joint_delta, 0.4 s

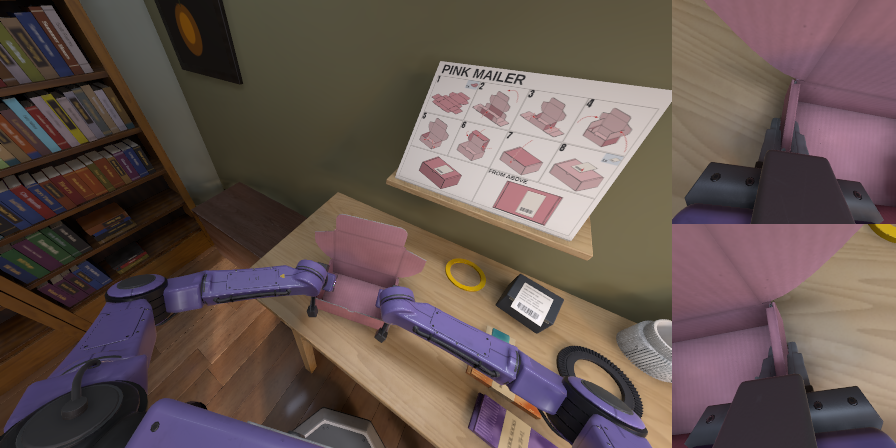R joints 44 32 104 107 -129 -100 110, 494 -79 24, 51 -6 -86, -12 -99 0, 14. L joints 53 47 98 111 -128 -78 89, 518 139 33, 53 -6 -85, -11 -99 0, 13. Torso joints 749. Base. Camera 127 18 707, 69 16 -71, 22 -98 0

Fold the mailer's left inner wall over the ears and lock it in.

R497497491488473519500497 L478483497464468530489496 T498 B500500500
